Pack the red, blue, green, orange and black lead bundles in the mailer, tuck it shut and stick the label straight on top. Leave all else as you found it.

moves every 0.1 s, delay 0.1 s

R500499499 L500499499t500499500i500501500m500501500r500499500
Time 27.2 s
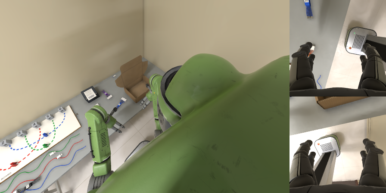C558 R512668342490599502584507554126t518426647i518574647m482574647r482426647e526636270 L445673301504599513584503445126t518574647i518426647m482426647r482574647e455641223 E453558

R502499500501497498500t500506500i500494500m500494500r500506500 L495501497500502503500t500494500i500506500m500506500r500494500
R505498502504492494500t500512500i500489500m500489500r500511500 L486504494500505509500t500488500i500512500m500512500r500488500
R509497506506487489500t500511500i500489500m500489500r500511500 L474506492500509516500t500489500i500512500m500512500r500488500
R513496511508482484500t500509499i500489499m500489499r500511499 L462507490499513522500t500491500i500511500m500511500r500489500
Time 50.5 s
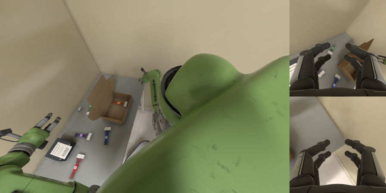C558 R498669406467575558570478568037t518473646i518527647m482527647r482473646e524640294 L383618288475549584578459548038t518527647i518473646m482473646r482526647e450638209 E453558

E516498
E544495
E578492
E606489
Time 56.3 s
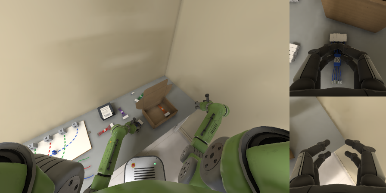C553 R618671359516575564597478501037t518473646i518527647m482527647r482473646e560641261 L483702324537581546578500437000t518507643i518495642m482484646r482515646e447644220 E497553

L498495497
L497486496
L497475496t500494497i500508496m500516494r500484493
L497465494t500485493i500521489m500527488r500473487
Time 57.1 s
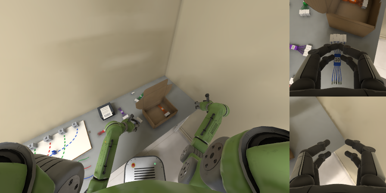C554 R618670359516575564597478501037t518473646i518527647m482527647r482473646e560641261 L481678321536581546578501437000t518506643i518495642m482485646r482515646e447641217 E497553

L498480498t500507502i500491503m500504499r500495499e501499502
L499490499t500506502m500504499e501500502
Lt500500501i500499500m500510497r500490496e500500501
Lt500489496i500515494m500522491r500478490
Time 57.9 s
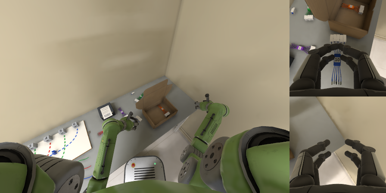C554 R618671359516575564597478501037t518473646i518527647m482527647r482473646e560641260 L481673320536581545578500437000t518506643i518495642m482484646r482514646e447641218 E497553

L511499506501502499500t500507502i500492503m500505498r500494498
L520499513501504499500i500490504m500504499r500495499
L528500518500505500500t500504502i500494503m500507498r500493498
L534500522500506500500t500492497i500510495m500520492r500481492
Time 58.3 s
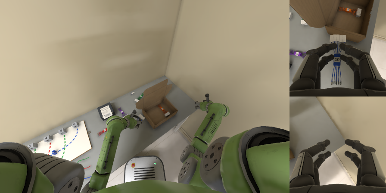C554 R618671359516575564597478501037t518473646i518527647m482527647r482473646e560641261 L490673326539581544574500433009t518512645i518488645m482483647r482515647e447643227 E497553

L538500524501506499500t500483492i500524487m500530485r500470484
L539500524501506499500t500483491i500524486m500532483r500468482
L539500524500506499500t500489494i500516491m500529485r500470484
L539500524500506500500t500496498i500506497m500520491r500480491
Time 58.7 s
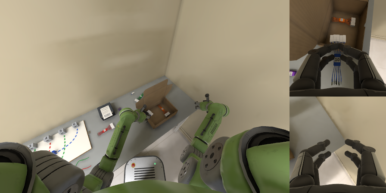C554 R618671359516575564597478501037t518473646i518527647m482527647r482473646e560641260 L507674337543581540568500427000t518506642i518496641m482484646r482514646e451644243 E497553

L538501524500506500500t500503501i500496502m500511496r500489496
L538502524500506499500t500508503i500490504m500504499r500496499
L536502523500506499500
L532501519501505500500t500499499i500502499m500513495r500486494
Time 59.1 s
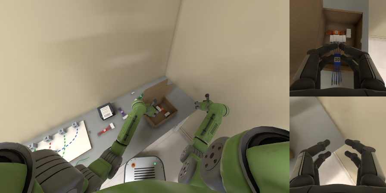C554 R618671359516575564597478501037t518473646i518527647m482527647r482473646e560641260 L524675348547581536561500421008t518512645i518488644m482483647r482515647e460642259 E497553

L525501515501504500500t500487494i500518491m500525488r500475488
L516500509t500481491i500526486m500532483r500468483
L508499505500501499500t500486493i500519489r500469483
L503499502t500492496i500510494m500525488r500475487
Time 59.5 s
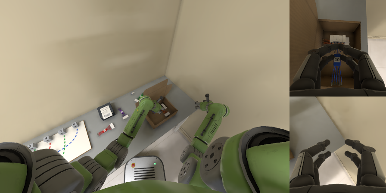C554 R617671359516575564597478501037t518473646i518527647m482527647r482473646e559641260 L533675353548581534558500418000t518506642i518496641m482484646r482514646e465640265 E497553

Lt500499500i500501500m500516494r500485494
Lt500507503i500491504m500506499r500495499
Lt500508503i500490504m500504499r500496499
L499502499t500504501i500494502m500507497r500493497
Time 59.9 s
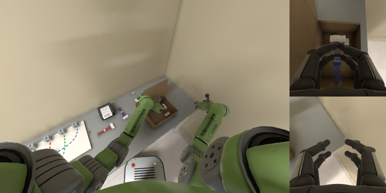C554 R617671359516575564597478501037t518473646i518527647m482527647r482473646e560641260 L533676353548581534558500418006t518511645i518490644m482483647r482515647e465640266 E497553

L499509499500501500500t500492496i500511495m500520491r500480491
L499518499t500482491i500524487m500531484r500470484
L498528500500502500500t500483491i500524486m500532483r500468482
L498534500t500490494i500516491m500529485r500471484
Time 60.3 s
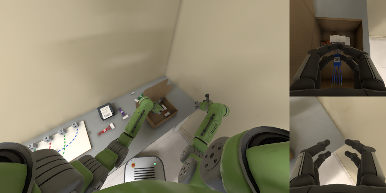C554 R617671359516575564597478501037t518473646i518527647m482527647r482473646e560641260 L533684353549581533556500417000t518506642i518495641m482484646r482514646e464641266 E497553

L498534499500502500500t500497499i500506498m500520492r500479491
L498529499t500504502i500496502m500510497r500489496
L499522499t500508503i500490504m500504499r500496499
L499515498501500500500
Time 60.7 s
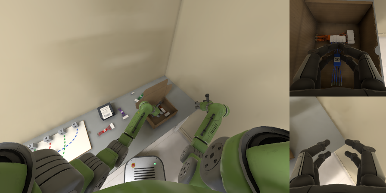C554 R617671359516575564597478501037t518473646i518527647m482527647r482473646e560641260 L533697353549581532555500416001t518509644i518492643m482483647r482515646e464641266 E497553

L499509499t500498499i500502499m500514495r500487495
L499505499t500494498i500508497m500515494r500485494
Lt500501500i500501499m500507497r500493497
L499500499t500513503i500487503m500496499r500504499
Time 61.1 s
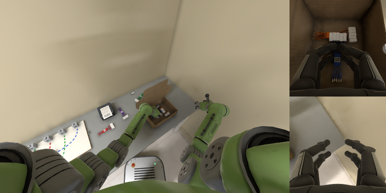C554 R617671359516575564597478501037t518473646i518527647m482527647r482473646e560641260 L533700353549581532554500416000t518509643i518493642m482484646r482515647e464642266 E497553

Lt500517503i500481504m500491500r500510500
Lm500491500r500511500
Lt500506501m500493501r500508501
Lm500497500r500503500
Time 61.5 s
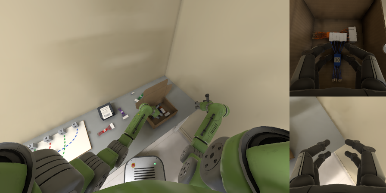C554 R617671359516575564597478501037t518473646i518527647m482527647r482473646e560641260 L533700353549581532555500416034t518525646i518475646m482475646r482525646e464642266 E497553

Li500499500
Lt500499500
Lm500501500
Li500501500
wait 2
L499494499
L498488498t500502500i500498500m500498500r500502500
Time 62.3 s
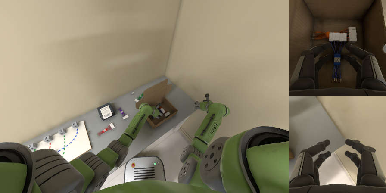C554 R617671359516575564597478501037t518473646i518527647m482527647r482473646e560641260 L533699353549581532554500416034t518525647i518475646m482475646r482525646e464642265 E497553

L493480494
L487475490
L478472483500499500500
L471471477e484507476
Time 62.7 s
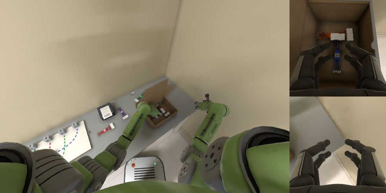C554 R617671359516575564597478501037t518473646i518527647m482527647r482473646e559641260 L527689349549581533555500417037t518527647i518473646m482473646r482527646e460643260 E497553

L467473475500498501500e484507475
L466475475e485504475
L464475474499499500500e485501474
L462476473499499500500e486500472
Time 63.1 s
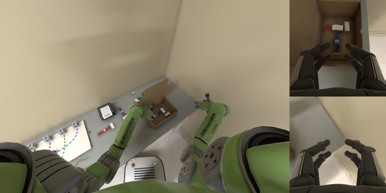C554 R618670359516575564597478501037t518473646i518527647m482527647r482473646e560641260 L512677338548581534557501418037t518527647i518473646m482473646r482527646e453645248 E497553

L459481475e489499472
L455487479499500500500e492499475
L451494482498501499500
L449499485
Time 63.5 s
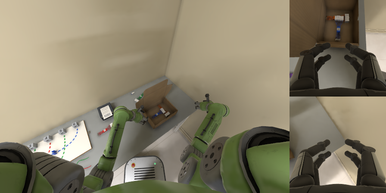C554 R618671359516575564597478501037t518473646i518527647m482527647r482473646e560641260 L493671329549581533557499418037t518527647i518473646m482473646r482527646e450644236 E497553

L448502487499502499500
L447503487499502498500
L447503487
L448505487499501500500
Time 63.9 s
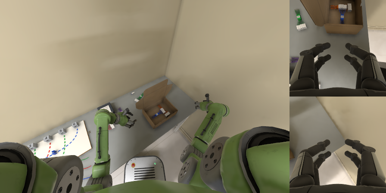C554 R618671359516575564597478501037t518473646i518527647m482527647r482473646e560641260 L471672323552580531555497417037t518527647i518473646m482473646r482527646e453643231 E497553

L448508489
L447511490
L447512491500500501500
L448512492501499502500
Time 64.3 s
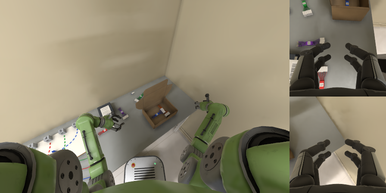C554 R618671359516575564597478501037t518473646i518527647m482527647r482473646e560641260 L448676319552580531555496416037t518527647i518473646m482473646r482527646e454643235 E497553

L450512493
Re500499500 L452513493500499502500e489505516
L456515493500499502500
L461516494501499502500
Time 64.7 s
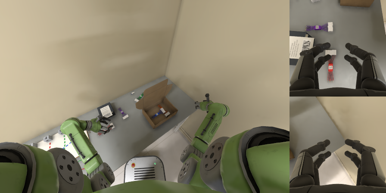C554 R618670359516575564597478501037t518473646i518527647m482527647r482473646e560640260 L428681316550580532556498417037t518527647i518473646m482473646r482527646e450644242 E497553

L472518496
L484519498
L494515500
L500510500
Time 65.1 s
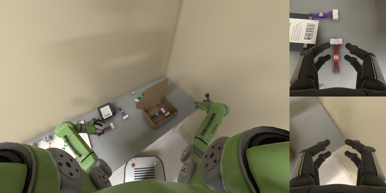C554 R618670359516575564597478501037t518473646i518527647m482527647r482473646e560640260 L420689315549581533556500417037t518527647i518473646m482473646r482527646e447645244 E497553

L501505499
L500502499
hold
hold
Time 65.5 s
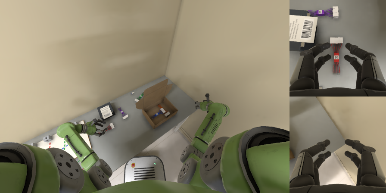C554 R618670359516575564597478501037t518473646i518527647m482527647r482473646e560640260 L420691316549581533556500417037t518527647i518473646m482473646r482527646e447645244 E497553

L500504500
L500509501500499500500
L500515501
L500519502500499501500t500497500i500502500m500502500r500498500
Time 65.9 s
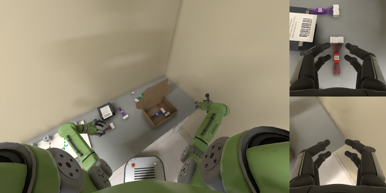C554 R618670359516575564597478501037t518473646i518527647m482527647r482473646e560640260 L420695316549581533557499418037t518527647i518473646m482473646r482527646e447645244 E497553

L501518502t500492500i500508500m500508500r500492500
L502514501501499500500t500488500i500512500m500511500r500488500
L501510500501499500500t500489500i500512500m500511500r500488500
L501506500t500497499i500504499m500504499r500496499
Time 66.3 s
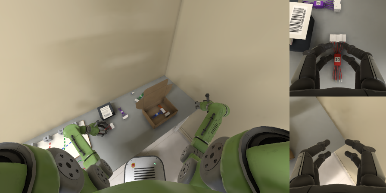C554 R618670359516575564597478501037t518473646i518527647m482527647r482473646e560640260 L420701317548581534558500419017t518516647i518483647m482482646r482517647e447646244 E497553

L501502500t500491496i500513495m500514495r500487495
L501502499t500484492i500522489m500524489r500476489
Lt500480490i500528485m500530484r500470484
Lt500486493i500520489m500529485r500470485
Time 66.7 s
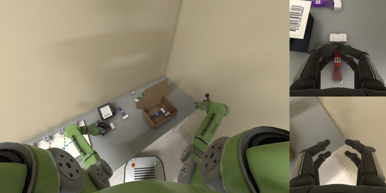C554 R618670359516575564597478501037t518473646i518527647m482527647r482473646e560640260 L420702318548581534558500419000t518506642i518495642m482485645r482516645e447646244 E497553

Lt500494498i500510496m500521491r500478491
L499500499t500501500i500499500m500511496r500488496
L499496498t500508503i500490504m500502500r500497500
L498490498t500507502
L496477497t500502501i500497501m500508498r500492498
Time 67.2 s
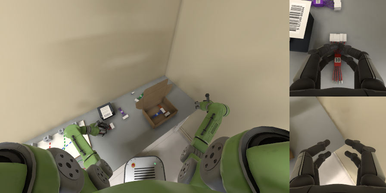C554 R618670359516575564597478501037t518473646i518527647m482527647r482473646e560640260 L420701317548581534558500419003t518511644i518491644m482484646r482516646e447646244 E497553

L495468495t500490495i500514493m500520491r500479491
L495469495t500481491i500526486m500530484r500469484
L497476496i500522488
L498487498t500491495i500513493m500526487r500474487
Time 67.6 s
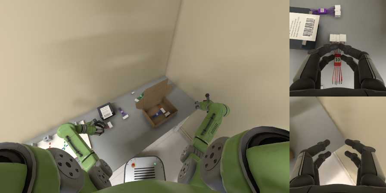C554 R618670359516575564597478501037t518473646i518527647m482527647r482473646e560640260 L418689316547581535558501419000t518506642i518496641m482485646r482515646e447644244 E497553

Lt500498499i500503498m500516493r500483493
Lt500505502i500494503m500507498r500493498
Lt500508503i500489504m500502499r500498499
L500499499
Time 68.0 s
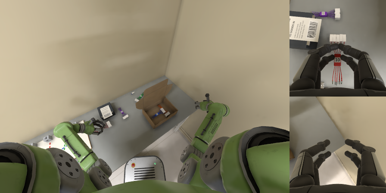C554 R618670359516575564597478501037t518473646i518527647m482527647r482473646e560640260 L418687315548581534558500419000t518509644i518493642m482484646r482516646e447644244 E497553

Lt500496498i500505497m500514494r500486494
Lt500485493i500520490m500526488r500474488
Lt500482490i500525486m500530484r500470484
Lt500488494i500518491m500529485
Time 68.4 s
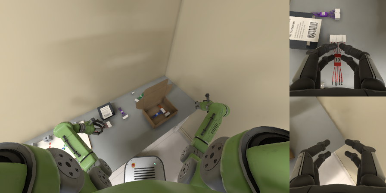C554 R618670359516575564597478501037t518473646i518527647m482527647r482473646e560640260 L418687316548581534558500419000t518507642i518495641m482485645r482515646e446644245 E497553

Lt500496498i500507497m500520491r500480491
Lt500503501i500497501m500511496r500489496
Lt500509503i500489505m500502500r500498500
Li500489504
Lt500502501i500496502m500507498r500493498
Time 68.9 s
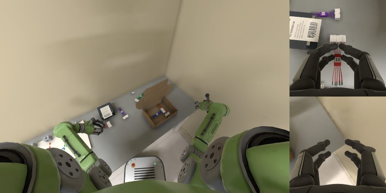C554 R618670359516575564597478501037t518473646i518527647m482527647r482473646e560640260 L418687316548581534558500419009t518514645i518488645m482484646r482516646e446644245 E497553

Lt500490496i500513494m500519492r500481492
Lt500481491i500526486m500530484r500470484
Lm500530484r500470484
Lt500491495i500514492m500527486r500473486
